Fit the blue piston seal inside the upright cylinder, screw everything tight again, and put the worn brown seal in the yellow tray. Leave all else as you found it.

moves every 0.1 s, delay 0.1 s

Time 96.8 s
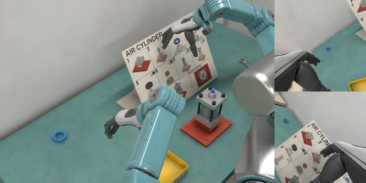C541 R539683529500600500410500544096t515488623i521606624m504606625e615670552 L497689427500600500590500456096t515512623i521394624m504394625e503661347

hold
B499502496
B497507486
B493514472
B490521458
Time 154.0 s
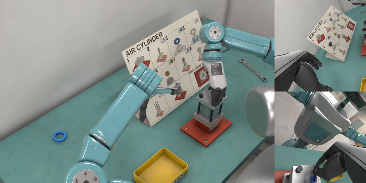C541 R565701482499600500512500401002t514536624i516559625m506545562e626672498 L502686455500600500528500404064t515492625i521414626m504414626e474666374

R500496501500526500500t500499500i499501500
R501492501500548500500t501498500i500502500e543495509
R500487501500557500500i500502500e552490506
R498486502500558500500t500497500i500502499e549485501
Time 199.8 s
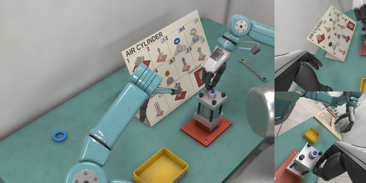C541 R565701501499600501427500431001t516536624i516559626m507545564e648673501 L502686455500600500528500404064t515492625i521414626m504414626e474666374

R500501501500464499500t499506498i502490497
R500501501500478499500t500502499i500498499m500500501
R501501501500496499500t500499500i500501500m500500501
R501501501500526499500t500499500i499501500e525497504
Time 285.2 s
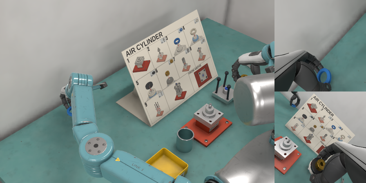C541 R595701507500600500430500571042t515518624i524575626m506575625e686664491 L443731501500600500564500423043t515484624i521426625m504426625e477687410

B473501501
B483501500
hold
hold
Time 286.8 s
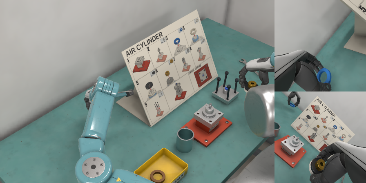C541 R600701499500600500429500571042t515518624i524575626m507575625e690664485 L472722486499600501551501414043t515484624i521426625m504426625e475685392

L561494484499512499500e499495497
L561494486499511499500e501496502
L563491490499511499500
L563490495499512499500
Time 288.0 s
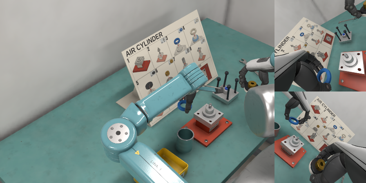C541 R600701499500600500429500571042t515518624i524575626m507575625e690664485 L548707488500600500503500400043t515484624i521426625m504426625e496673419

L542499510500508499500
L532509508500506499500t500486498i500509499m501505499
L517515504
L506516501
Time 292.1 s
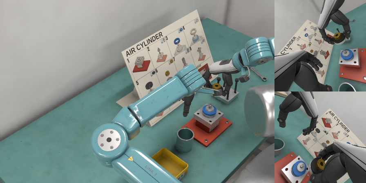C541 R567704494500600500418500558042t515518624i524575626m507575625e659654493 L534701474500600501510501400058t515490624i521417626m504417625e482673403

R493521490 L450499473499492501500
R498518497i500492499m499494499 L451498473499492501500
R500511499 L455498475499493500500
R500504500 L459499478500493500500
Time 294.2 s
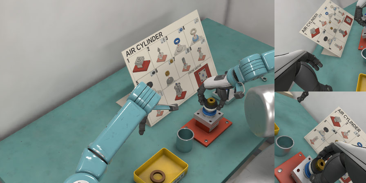C541 R565714491500600500417500556042t515518624i525575626m506575625e657658496 L502701455500600500527500404058t515490624i521417626m504417625e471677374

R500505500
R500505500
R500505500
R500505500e499500500
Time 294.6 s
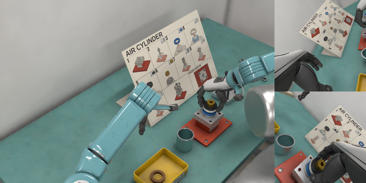C541 R565717491500600500417500556042t515518624i525575626m506575625e657659496 L502701455500600500527500404058t515490624i521417626m504417625e471677374

R500504500e499497499
Re501499500
hold
hold
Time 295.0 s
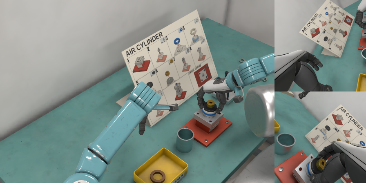C541 R565718491500600500417500556042t515518624i525575626m506575625e656659496 L502701455500600500527500404058t515490624i521417626m504417625e471677374

R500500500
Rt500510499i499494499m501495499
Rt500503500i500498500m500498500
Rt500499500i500501500m500501500
Rt500499500m499501500
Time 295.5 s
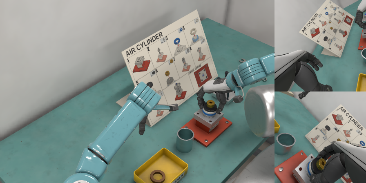C541 R565718491500600500417500556043t515517624i525575626m506575625e656659496 L502701455500600500527500404058t515490624i521417626m504417625e471677374

Rt500499500i500502500m500502500
Rt500498500i500502500m500502500
Rt500495500i500506500m500505500
Rt500496500
Ri499503500m500503500
Rt501500500m501501500
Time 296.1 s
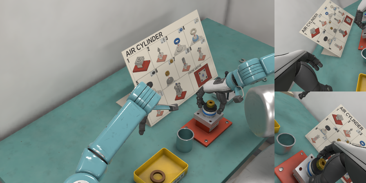C541 R565718491500600500417500556054t514512624i525582626m506581626e656659496 L502701455500600500527500404058t515490624i521417626m504417625e471677374

hold
Ri500499500
R500498500
R500494500
R500489500
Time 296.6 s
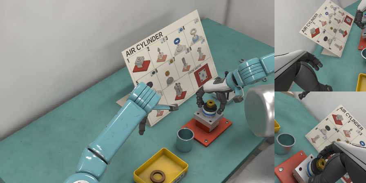C541 R565717491500600500417500556054t515512624i524582626m507581626e657658496 L502701455500600500527500404058t515490624i521417626m504417625e471677374

R501487500
R500488500500497500500t500503500i500497500m500497500
R500492500500481499500t500508500i500492500m500491500
R500497500500464499500t500502500i500499499m500499499
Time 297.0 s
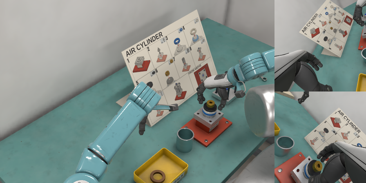C541 R565712491500600500412500547048t515515624i524578626m507578626e659658496 L502701455500600500527500404058t515490624i521417626m504417625e471677374

R500500501499455500500t500508499i499497499m500496499
R500500501500453501500t500503500i500494500m500495500
R499499501500452501500t500504500i500495500m500496500
R500500501500449500500t500503500i500496500m500496500
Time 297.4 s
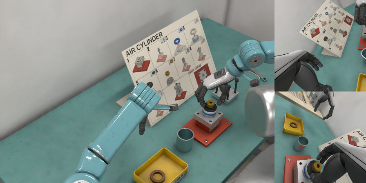C541 R565712491500600500401500483037t515521624i524572626m507572625e660668499 L502701455500600500527500404058t515490624i521417626m504417625e471677374

R500500500500447500500t500506499i500498499
R499500500500444500500t500501500i500499500e459516507
R499500500500442500500t500504500i500497500m500498500
R499500500500441500500t500498500i500500501m500500501e444505499
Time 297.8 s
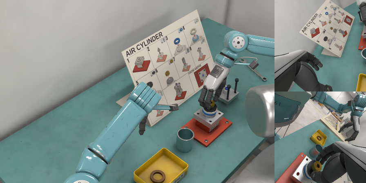C541 R565712492500600500435500424032t516524624i524571625m507571625e650675501 L502701455500600500527500404058t515490624i521417626m504417625e471677374

R500500500501442500500t500499500i500499500m500499500
R500500499501460499500t499503500i500495500m500495500
R500500499501482499500t500503501i500494500
Rt500504500i500495500m500495500
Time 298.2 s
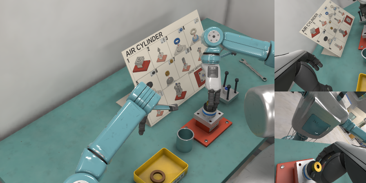C541 R565712491500600499497499400025t515526624i524566626m507566625e628677499 L502701455500600500527500404058t515490624i521417626m504417625e471677374

Rt500504500m500497500
Rt500503499i500498499m500498499
Rt501508498i499495498m500496498
Rt501513496i499493498m499493497
Rt501514496i499493498
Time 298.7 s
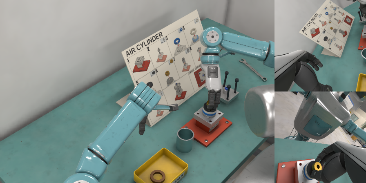C541 R565712491500600500497500400020t516529624i524564625m506565625e628676499 L502701455500600500527500404058t515490624i521417626m504417625e471677374

Rt500510498i499494499m500494498
Rt500508498m500495498
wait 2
R500500501500525500500e525496504
R500500501500550500500
R501500501500562500500t500510497
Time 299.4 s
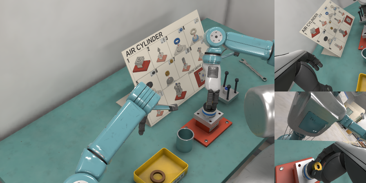C541 R565712491500600500475500403020t515529624i524563625m506565625e632676500 L502701455500600500527500404058t515490624i521417626m504417625e471677374

R500501501500562500500t501511497i499494498m500494498e556491499
R500500501500558501500t501513497i499493498m500493498
R500500501500554501500e537478491
R500500501500551501500
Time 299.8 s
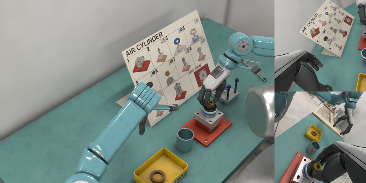C541 R565712491501600501411501455020t515529624i524563625m507565625e654672500 L502701455500600500527500404058t515490624i521417626m504417625e471677374

R501500501500549501500t502513496e517471488
R501500501500547501500
R500501500500547501500
R500501500500547501500
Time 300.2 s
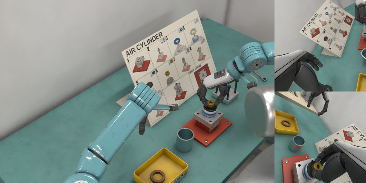C541 R565712491501600500403501523020t515530624i524563625m507565625e661661496 L502701455500600500527500404058t515490624i521417626m504417625e471677374

R500500500500550500500e472472491
R500500501500556500500
R500500501500560500500e449472486
R500500501500562500500
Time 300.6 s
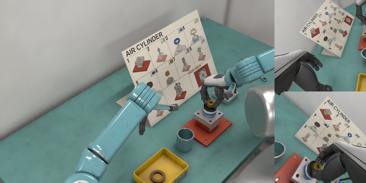C541 R565712491500600499455501589020t515529624i524563625m507564625e645647491 L502701455500600500527500404058t515490624i521417626m504417625e471677374

R500500501500562500500e442484482
R500500500501562500500
R500500500501562500500e448497481
R500501500500562500500e455501482
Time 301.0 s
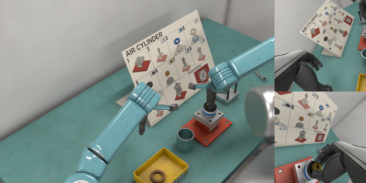C541 R565712491500600500531500595020t515529624i524563625m507564625e628643485 L502701455500600500527500404058t515490624i521417626m504417625e471677374

R500500500500557500500
R500500500500547499500
R500500500500534499500t501508498i499496499m500496499
R500500500500520500500t500501500i500499500m500499500
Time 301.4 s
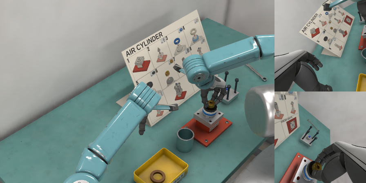C541 R565712491500600500590500543020t515529624i524563625m507564625e611647480 L502701455500600500527500404058t515490624i521417626m504417625e471677374

R501500500501500500500t500499500i500501500m500501500
R501500500500471500500t500499500i500502500m500501500e512490500
R500500500500449500500t500499500i500503500m500502500
R500500500500439501500t500498500i500503500m500503500
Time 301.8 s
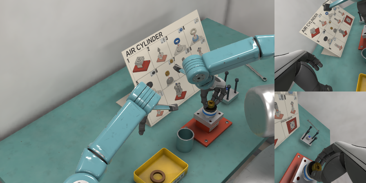C541 R565712491500600500579500561024t515526624i524564625m507565625e612646480 L502701455500600500527500404058t515490624i521417626m504417625e471677374

R501500500500438501500t500496500i500505500m500505500e544490512
R501500500500438500500i500505500
R500499500500438500500e553504516
R500500500499439500500
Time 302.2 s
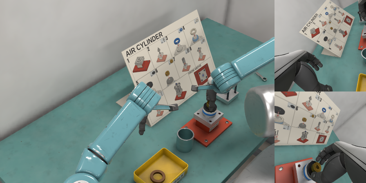C541 R565712491500600500490500600033t515523624i524570625m507570626e635643487 L502701455500600500527500404058t515490624i521417626m504417625e471677374

R501500500499440500500e558520517
R501500500500442501500
R500500500500444501500
R500500501499448500500e534526509
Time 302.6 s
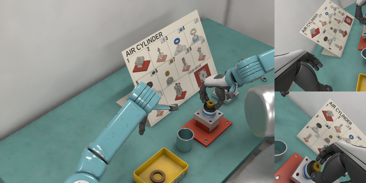C541 R565712491500600501419500558034t515522624i524571625m507571626e656653493 L502701455500600500527500404058t515490624i521417626m504417625e471677374

R500500502499452500500
R499500502499454501500e511532511
R499500502499454500500e499544515 Le500499500
R500500502500453500500e488549516
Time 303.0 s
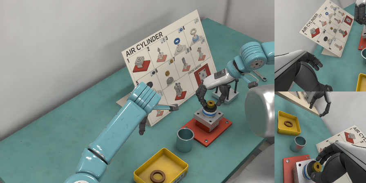C541 R565712491500600500400500494034t515522624i524571625m507571626e661666498 L502701455500600500527500404058t515490624i521417626m504417625e471677374

R501501501500448500500e474546514
R500501500500442500500
R499501500500438500500
R499500500500438500500t500502500i500498500m500498500e444504500
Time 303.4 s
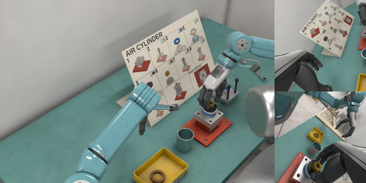C541 R565712492500600500427500432034t515522624i524571625m507571626e652679502 L502701455500600500527500404058t515490624i521417626m504417625e471677374

R499500499500445499500t500506500i500495500m500494500
R499500499501454499500i500495500
R500500500501471499500t500505500i500494500m500495500
R500500500501488499500t500500499i500499500m500499500
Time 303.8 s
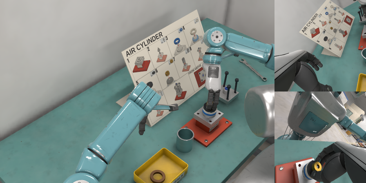C541 R565712491499600499495499400023t515528624i524566626m507565626e629681500 L502701455500600500527500404058t515490624i521417626m504417625e471677374

R500500501501497499500t500504499i499498499m500498499
Rt501508498i499496498m500496498
Rt501510498i499495499m499495498
R500500500501510500500t501510498i499494499m499494498
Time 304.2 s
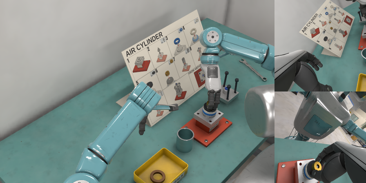C541 R565712492500600500497500400021t515529624i524566625m506565625e627680499 L502701455500600500527500404058t515490624i521417626m504417625e471677374

R501500500501532500500i499493499e533499506
R501500501500552500500t501511497i499492498m500493498
R501500501500561500500t501512497e558497504
R501500501500562501500t502513496i499491497m500492497
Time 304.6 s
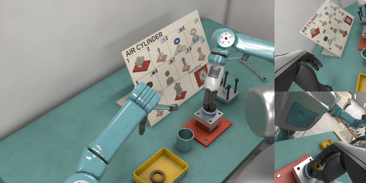C541 R565712492501600501448501414020t515530624i524565626m506564625e639680502 L502701455500600500527500404058t515490624i521417626m504417625e471677374

R501500500499559501500e548486495
R501500500499555501500e537478492
R500500500500553501500
R500500500500551501500
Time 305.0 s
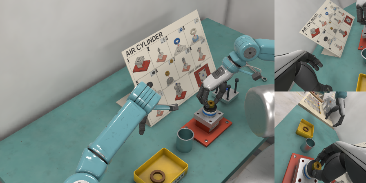C541 R565712491501600500402501480019t515530624i524565625m506564625e658674500 L502701455500600500527500404058t515490624i521417626m504417625e471677373

R500500500500550501500
R500500500500551501500e489473494
R500500500500553500500
R500500500500556500500e463469493
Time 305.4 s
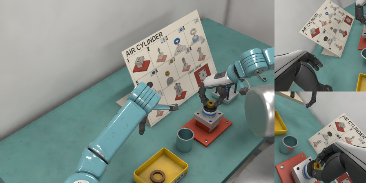C541 R565712491501600500419501559019t515530624i524564625m506563625e656662497 L502701455500600500527500404058t515490624i521417626m504417625e471676374

R499500500500560501500
R499500500500562501500e444476488
R499500500500562500500
R499500500500562499500t502515496i498493498m500495498e445480479
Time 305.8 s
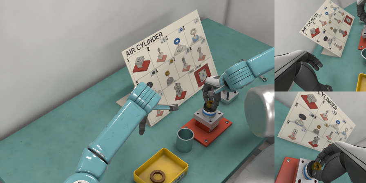C541 R565712491500600499493501600019t515529624i524564625m506562625e634652493 L502701455500600500527500404058t515490624i521417626m504417625e471677374

R500500500500562499500e448476471
R500500501501563500500e454486474
R500500501501560500500e462494478
R499500501500550500500
